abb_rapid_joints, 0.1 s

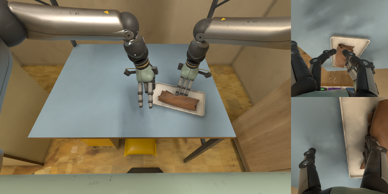R joints 103 32 -118 88 -68 9 -12, 593 -219 25, 5 -1 -100, -92 38 -5, 126, tips 0 -75 145, 23 73 147, 0 74 147, -23 74 147. L joints 103 16 -108 94 -58 20 -25, 515 -38 82, -9 -30 -95, 96 -29 0, 15, tips 0 17 145, 23 -102 130, 0 -16 147, -23 -103 129. Torso joints 680. Base. Camera 128 -2 576, 57 -1 -82, -1 -100 0
T_ROB_R: MoveAbsJ [102.5,31.9,-117.8,88.1,-68.2,8.5,-11.6], vmax, fine, tool0;
T_ROB_R: g_MoveTo 126.1;
T_ROB_R: Set_thumb [0.0,-75.5,144.7];
T_ROB_R: Set_index [23.0,72.6,146.9];
T_ROB_R: Set_middle [0.0,74.0,146.8];
T_ROB_R: Set_ring [-23.0,74.0,146.6];
T_ROB_L: MoveAbsJ [103.3,16.2,-108.3,93.5,-58.0,20.0,-25.1], vmax, fine, tool0;
T_ROB_L: g_MoveTo 15.1;
T_ROB_L: Set_thumb [0.0,17.1,145.0];
T_ROB_L: Set_index [23.0,-102.0,129.5];
T_ROB_L: Set_middle [0.0,-15.7,146.6];
T_ROB_L: Set_ring [-23.0,-103.1,128.7];
Set_torso [680.5];
Set_base [0.0,0.0,0.0];

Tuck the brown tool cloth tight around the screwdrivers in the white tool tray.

T_ROB_R: MoveAbsJ [102.9,31.9,-117.7,88.6,-68.4,7.9,-11.2], vmax, fine, tool0;
T_ROB_R: Set_thumb [0.0,-75.2,145.2];
T_ROB_R: Set_index [23.0,71.7,147.4];
T_ROB_R: Set_middle [0.0,74.0,146.7];
T_ROB_R: Set_ring [-23.0,72.9,146.5];
T_ROB_L: g_MoveTo 15.6;
T_ROB_L: Set_thumb [0.0,17.5,145.1];
T_ROB_L: Set_index [23.0,-102.3,129.3];
T_ROB_L: Set_middle [0.0,-16.0,147.2];
T_ROB_L: Set_ring [-23.0,-103.0,128.7];
